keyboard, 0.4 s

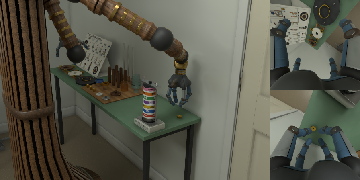R 259 846 1902, -1 100 0, -30 0 96, 39, tips 0 -29 179, 29 0 179, 0 30 179, -30 0 179. L -455 705 2490, 10 82 56, 25 53 -81, 195, tips 0 110 179, 110 0 179, 0 -110 179, -110 0 179. Base. Camera 951, 0 37 93, 100 0 0

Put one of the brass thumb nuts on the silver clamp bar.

R> d10 f49 w4 q2
